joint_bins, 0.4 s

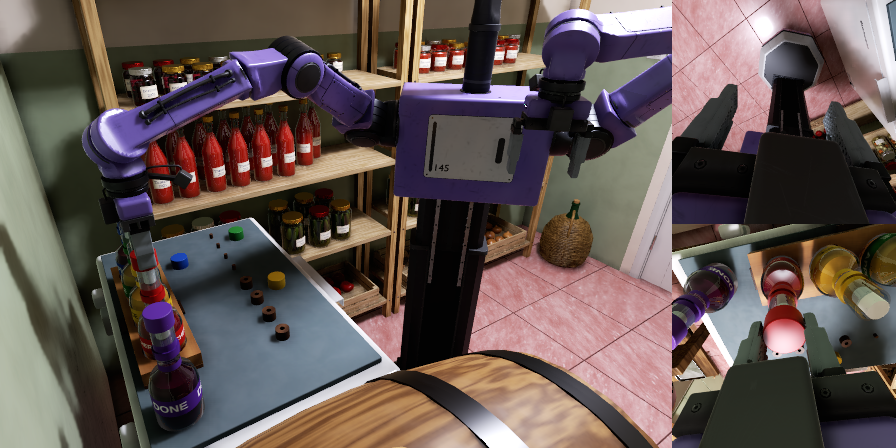R joints 130 19 -37 58 42 -86 30, 534 -577 1109, 0 0 -100, -75 -67 0, 41. L joints 155 39 65 122 -7 -103 101, 321 102 1239, 0 0 -100, 0 -100 0, 94. Torso joints 822. Base. Camera 1124 -124 1522, -87 -16 -47, -18 98 0

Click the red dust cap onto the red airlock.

126 128 129 129 128 131 126 54 128 128 128 128 128 128 128 255 128 128 128 128
